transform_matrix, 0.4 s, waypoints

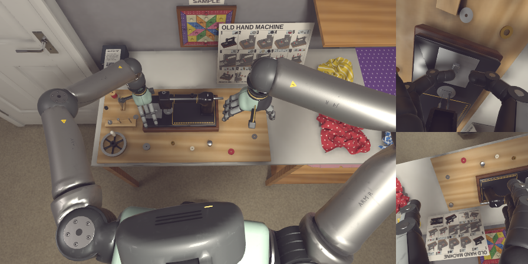R 469 -126 427, 0 0 -100, 0 100 0, 126, tips 0 -75 145, 23 74 147, 0 74 147, -23 74 147. L 605 289 106, 0 -1 -100, 93 38 0, 18, tips 0 19 129, 23 -102 130, 0 -17 131, -23 -102 129. Base. Camera 112 -13 1199, 34 5 -94, 12 -99 -1
right matrix: -1.000 0.001 -0.002 0.469 0.001 1.000 -0.001 -0.126 0.002 -0.001 -1.000 0.427; gripper: 0.126; thumb: 0.000 -0.075 0.145; index: 0.023 0.074 0.147; middle: 0.000 0.074 0.147; ring: -0.023 0.074 0.147
left matrix: -0.379 0.925 0.004 0.605 0.925 0.379 -0.012 0.289 -0.012 -0.001 -1.000 0.106; gripper: 0.018; thumb: 0.000 0.019 0.129; index: 0.023 -0.102 0.130; middle: 0.000 -0.017 0.131; ring: -0.023 -0.102 0.129
base: 0.000 0.000 0.000

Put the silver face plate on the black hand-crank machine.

right matrix: -1.000 0.001 -0.002 0.469 0.001 1.000 -0.002 -0.125 0.002 -0.002 -1.000 0.427
left matrix: -0.812 0.583 0.005 0.616 0.583 0.812 -0.005 0.352 -0.007 -0.002 -1.000 0.122; gripper: 0.017; thumb: 0.000 0.018 0.129
